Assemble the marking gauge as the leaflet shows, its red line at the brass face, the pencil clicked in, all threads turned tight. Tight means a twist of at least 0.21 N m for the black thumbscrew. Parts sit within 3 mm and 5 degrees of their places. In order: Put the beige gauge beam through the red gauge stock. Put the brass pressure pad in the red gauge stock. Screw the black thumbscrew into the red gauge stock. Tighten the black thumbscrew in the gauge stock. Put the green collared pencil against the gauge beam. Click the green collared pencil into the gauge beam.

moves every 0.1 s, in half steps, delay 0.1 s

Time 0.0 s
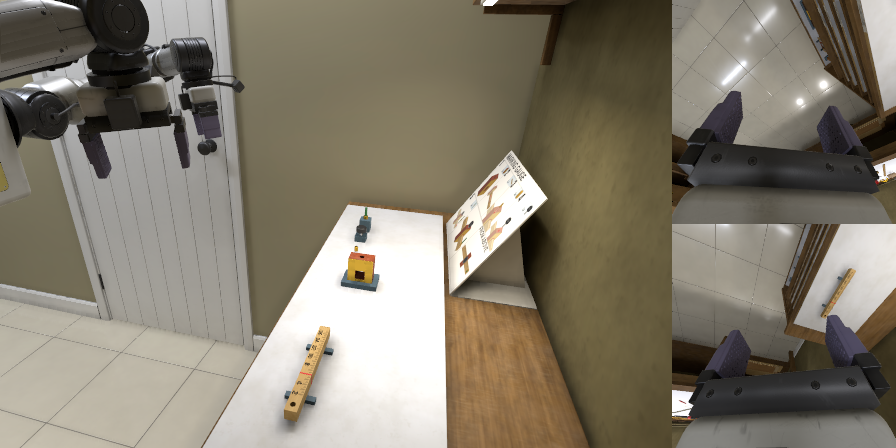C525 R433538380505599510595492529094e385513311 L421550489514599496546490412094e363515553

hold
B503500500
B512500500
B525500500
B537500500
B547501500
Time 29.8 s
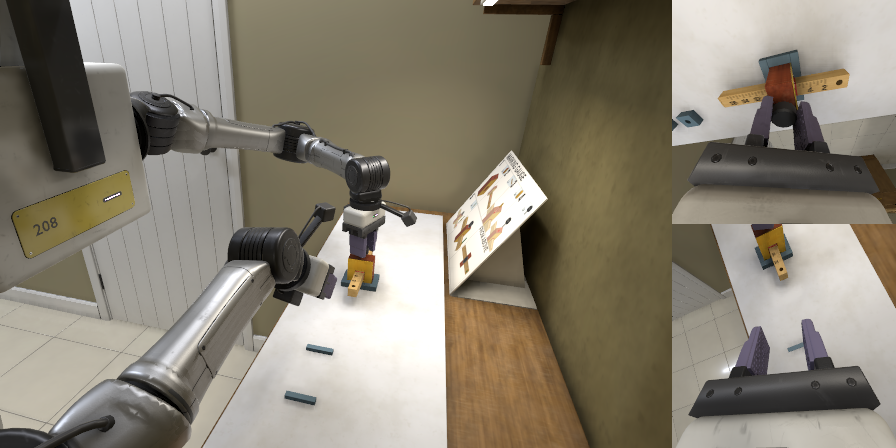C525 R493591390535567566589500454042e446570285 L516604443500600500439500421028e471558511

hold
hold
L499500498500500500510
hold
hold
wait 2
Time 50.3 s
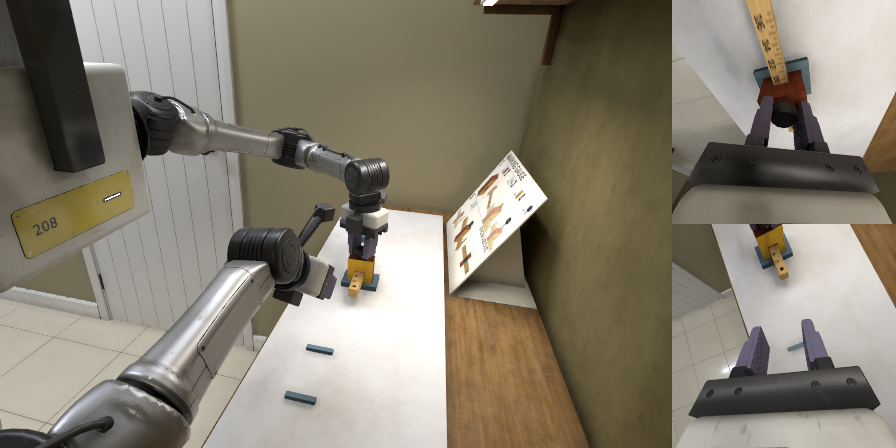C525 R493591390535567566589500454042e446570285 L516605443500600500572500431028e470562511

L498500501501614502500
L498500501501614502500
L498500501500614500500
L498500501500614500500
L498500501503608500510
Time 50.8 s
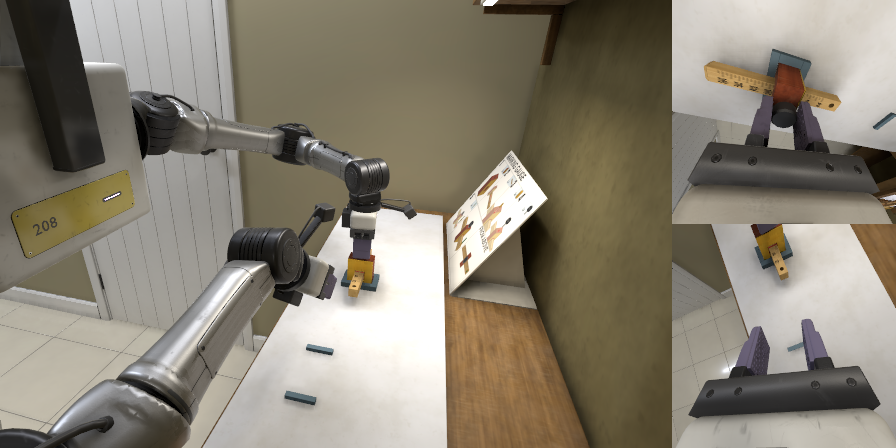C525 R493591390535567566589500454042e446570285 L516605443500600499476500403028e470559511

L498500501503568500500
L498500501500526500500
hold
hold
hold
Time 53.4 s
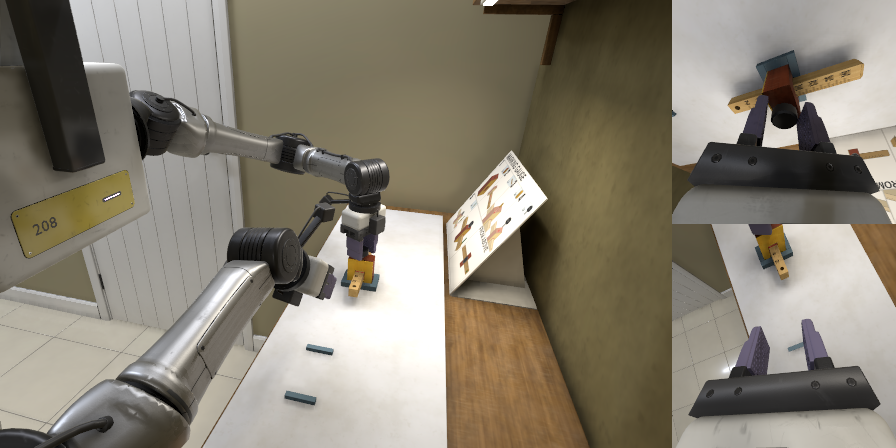C525 R493591390535567566589500454042e446570285 L516605443500600500561500579038e469566510

L500500500500386500500
L500500500500386500500
L500502500500386500500
L500500500500386500500
L499500498500386500500e498510497
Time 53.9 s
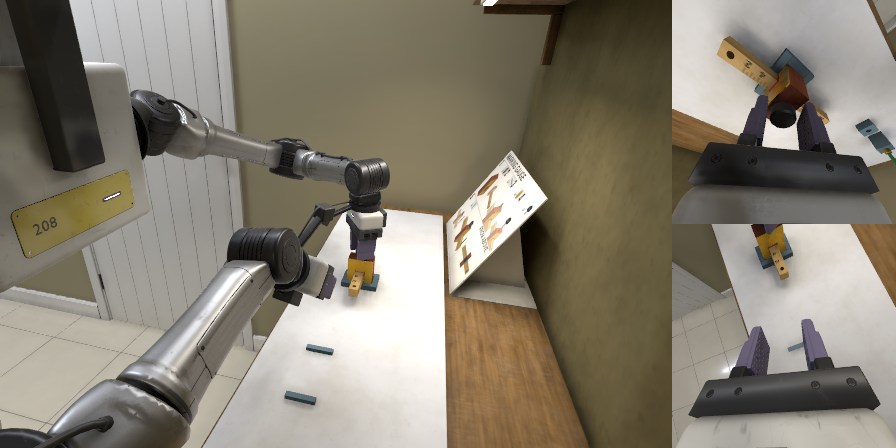C525 R493591390535567566589500454042e446570285 L516605443500600500462500593038e468569509

L500500500500386500500
L500500500500386500500
L500500500500386500500
L500500500502394499500
L500500500502432499500
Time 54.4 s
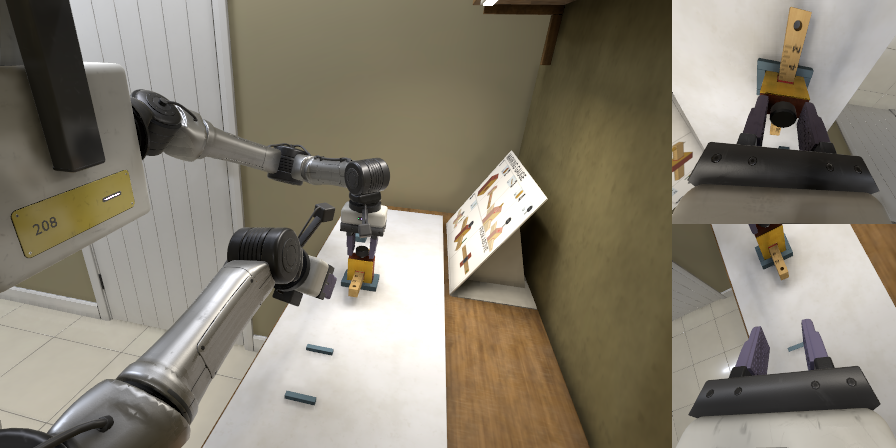C525 R493591390535567566589500454042e446570285 L516605443500600500401500514038e467573507

L500500500500474500500
hold
L500500500500500500462
hold
hold
hold
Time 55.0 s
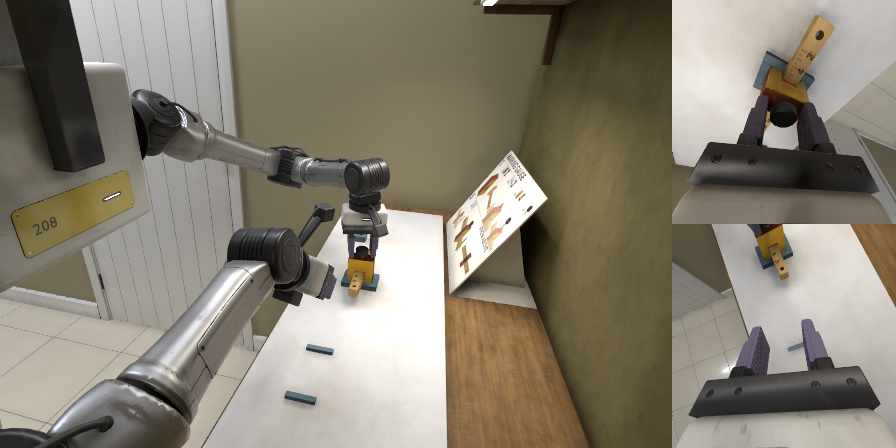C525 R493591390535567566589500454042e446570285 L516605443500600500400500494038e467575507

hold
hold
L500500500500508500500
L500502500500546500500
L498502501500588500500
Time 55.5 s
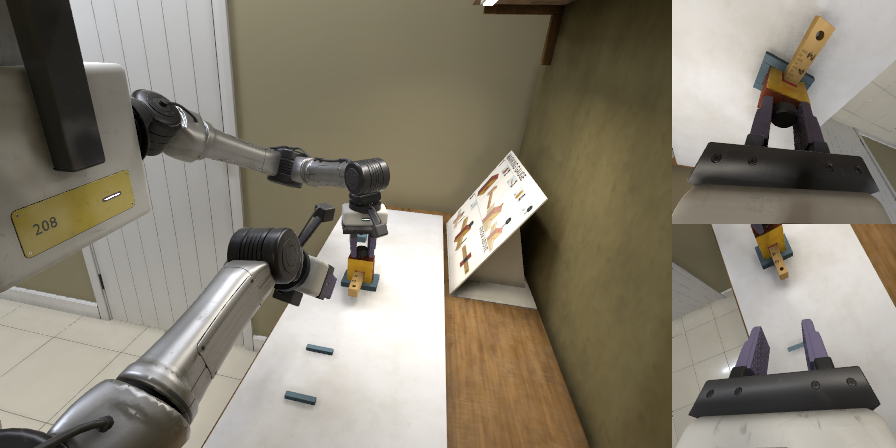C525 R493591390535567566589500454042e446570285 L516605443500600500400500496028e467575507

L498502501500610500500
L500502500500614500500e504478509
L500502500500614500500
L500502500500614500500
L497502500500614500500
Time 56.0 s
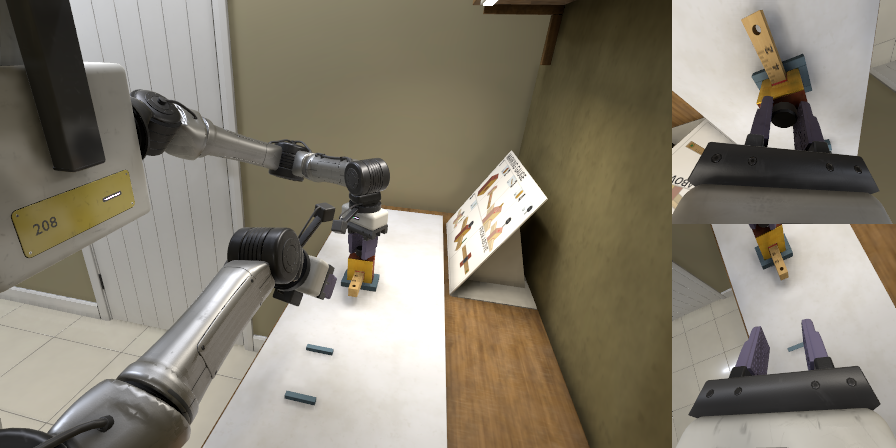C525 R493591390535567566589500454042e446570285 L516605443500600500437500578028e468570508

L497502500500614500500
L497502500498614501500
L497502500500614503500
L497502500501614502500
L497500500501614502500
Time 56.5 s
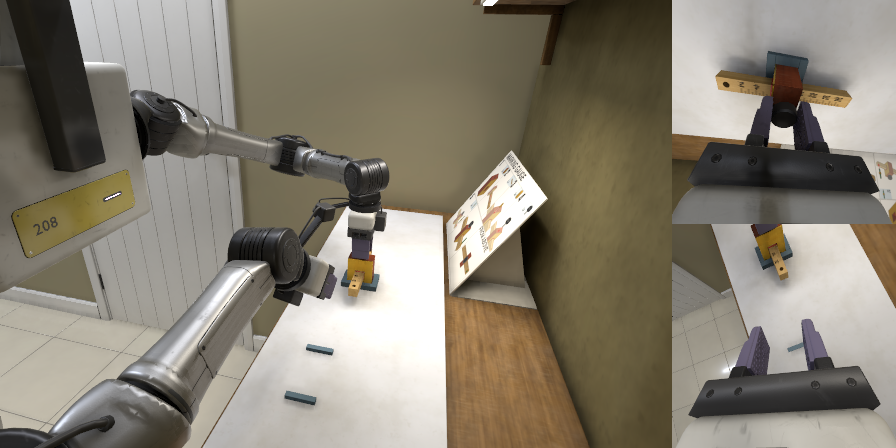C525 R493591390535567566589500454042e446570285 L516605443501600500535500594028e468567509

L497500500501616502500
L498500501500616503500e505482504
L498500501500614503500
L497500500501614502500
L497500500501614502500
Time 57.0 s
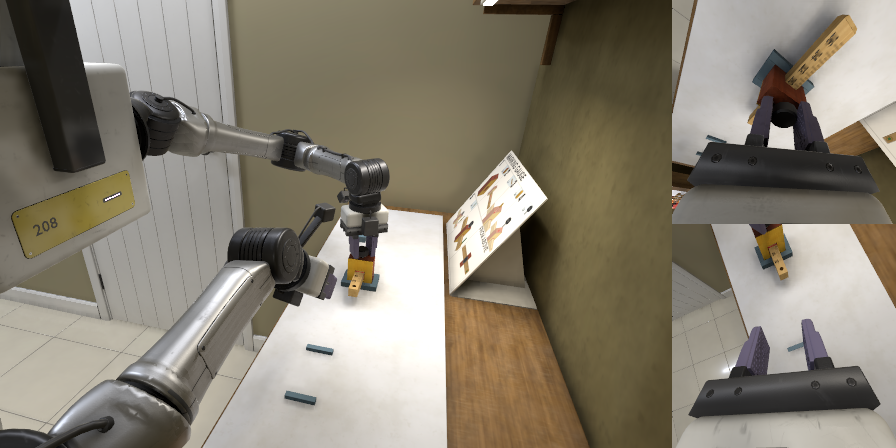C525 R493591390535567566589500454042e446570285 L516605443501600500599500517028e469563510

L497500500501614502500
L498500501501614502500
L498500501501614502500
L498500501501614502500
L498500501501614502500
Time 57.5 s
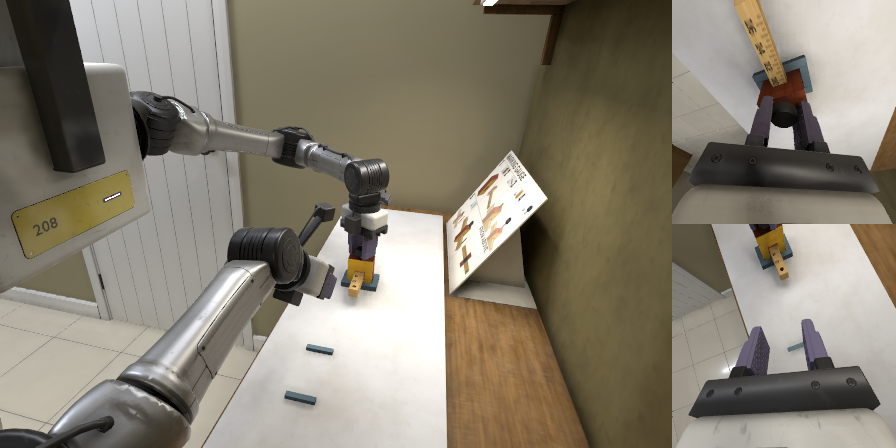C525 R493591390535567566589500454042e446570285 L516605443501600500564500423028e470561511

L498500501501614502500
L498502501501616502500e502486503
L498500501500616500500
L500500500500610500500
L500500500500572500500
